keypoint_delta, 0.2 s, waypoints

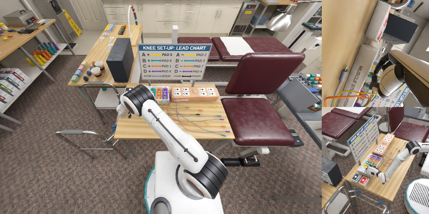R -121 775 692, 83 28 49, -52 2 86, 0, tips 27 55 154, 27 80 157, 9 64 89, -14 62 79, -31 59 72. Base. Head 0 54. Camera 864, 0 81 58, 100 0 0

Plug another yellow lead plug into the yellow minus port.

R501503498501500500501500500m500500500r500500500l500500500
